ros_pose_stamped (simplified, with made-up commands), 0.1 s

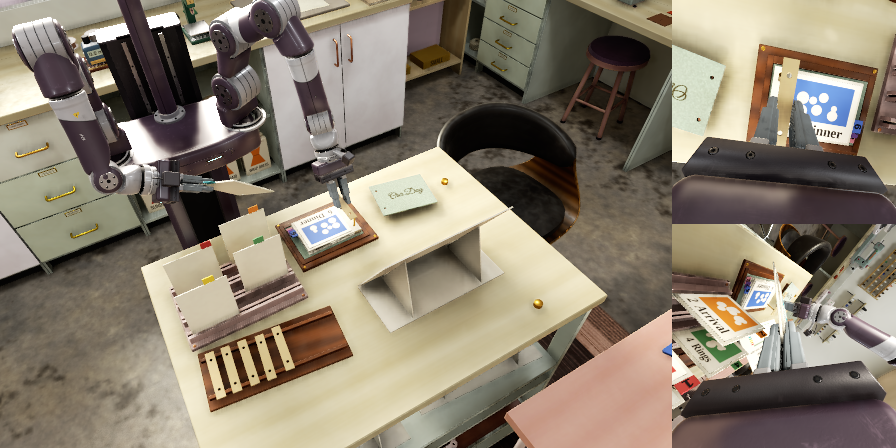R 322 21 231, 0 87 -49, -71 34 61, 7. L 384 343 87, 43 3 -90, 6 -100 0, 19. Base. Camera 1259 -17 1011, -64 25 -73, 41 91 -6
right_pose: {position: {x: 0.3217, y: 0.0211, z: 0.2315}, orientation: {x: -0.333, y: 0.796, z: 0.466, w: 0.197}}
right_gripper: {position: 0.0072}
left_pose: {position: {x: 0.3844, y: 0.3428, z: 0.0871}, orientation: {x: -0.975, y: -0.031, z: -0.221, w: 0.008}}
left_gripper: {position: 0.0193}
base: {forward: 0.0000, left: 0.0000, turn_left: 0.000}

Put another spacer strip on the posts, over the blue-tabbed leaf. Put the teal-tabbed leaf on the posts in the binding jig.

right_pose: {position: {x: 0.3217, y: 0.0212, z: 0.2315}, orientation: {x: -0.333, y: 0.796, z: 0.466, w: 0.197}}
right_gripper: {position: 0.0001}
left_pose: {position: {x: 0.3846, y: 0.3488, z: 0.0871}, orientation: {x: -0.975, y: -0.031, z: -0.221, w: 0.009}}
left_gripper: {position: 0.0003}
base: {forward: 0.0000, left: 0.0001, turn_left: 0.000}
